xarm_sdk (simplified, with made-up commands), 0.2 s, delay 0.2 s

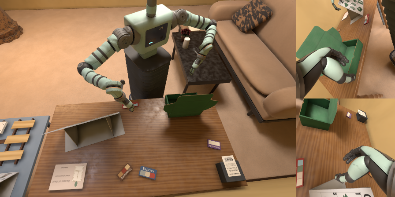R 351 -418 1009, -32 0 -95, 90 32 -30, 43, tips 13 12 104, 18 67 105, 4 67 105. L 357 168 978, 0 0 -100, -39 92 -1, 35, tips 13 -15 104, 18 -63 105, 4 -63 105. Base. Camera 772 -571 1769, -43 32 -84, 58 82 2
right.set_servo_cartesian([350.7, -418.3, 1009.3, -162.4, -6.1, 107.7])
right.set_gripper_position(453)
right.move_thumb(12.6, 11.5, 104.3)
right.move_index(17.9, 67.1, 105.0)
right.move_middle(3.7, 67.1, 105.4)
left.set_servo_cartesian([357.1, 168.4, 978.0, -179.7, 0.2, -157.3])
left.set_gripper_position(368)
left.move_thumb(12.9, -15.4, 104.1)
left.move_index(17.6, -62.9, 105.2)
left.move_middle(3.6, -62.8, 104.9)
base.move(0.0, 0.0, 0.0)

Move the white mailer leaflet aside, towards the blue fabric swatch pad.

right.set_servo_cartesian([349.6, -501.1, 1019.6, -156.0, -4.0, 91.3])
right.set_gripper_position(455)
right.move_thumb(12.7, 11.3, 104.3)
right.move_index(18.2, 67.0, 105.0)
right.move_middle(3.7, 67.2, 105.4)
left.set_servo_cartesian([357.2, 168.5, 978.2, -179.7, 0.2, -157.2])
left.set_gripper_position(366)
left.move_thumb(13.0, -15.3, 104.1)
left.move_index(17.6, -62.2, 105.2)
base.move(0.0, -0.1, 0.0)
